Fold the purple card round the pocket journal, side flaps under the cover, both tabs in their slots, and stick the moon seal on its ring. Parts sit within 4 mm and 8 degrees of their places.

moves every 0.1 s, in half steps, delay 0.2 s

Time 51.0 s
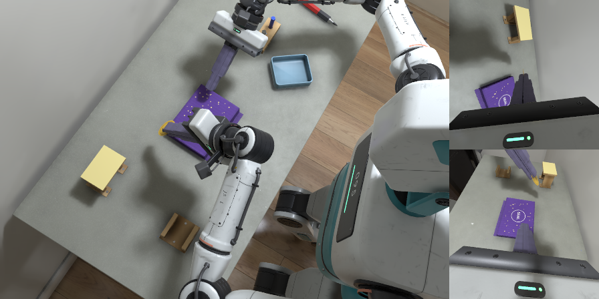C571 R513769382462571440416501554000e612733432 L496759355445576534435435541000e513736265

L543540541496502493500
L535546533
L530544528
L519528518
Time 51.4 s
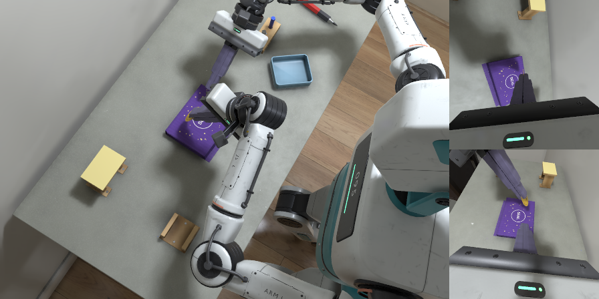C571 R513769382462571440416501554000e612733432 L506767364452582531431443545000e518737276

hold
hold
hold
R485506481 L500514498
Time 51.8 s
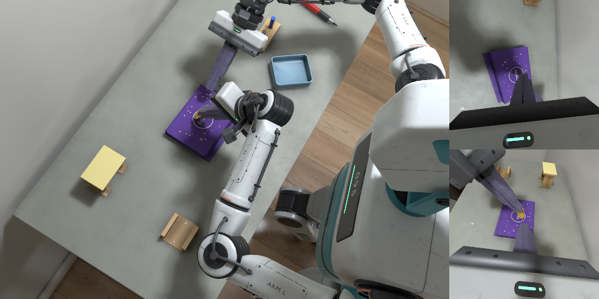C571 R513769382462571440416501554000e612733432 L509770366452582531431443544000e520739277

R468510461 L501528496
R462512454 L505528495
R464514455 L511520493
R472518462 L511516493
